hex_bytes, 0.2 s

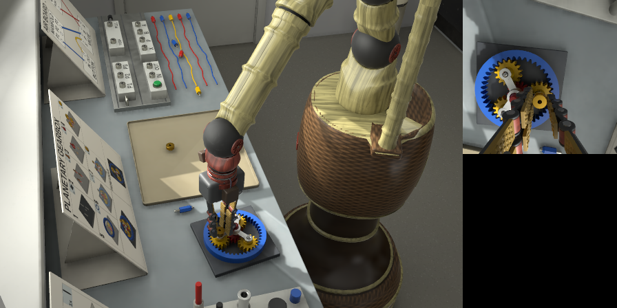R 12 1010 849, 0 100 -1, -85 0 -53, 22. Base. Camera 1085, 3 67 74, 100 -4 0

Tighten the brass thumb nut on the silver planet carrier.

8068008028017F9D78FFF800800800
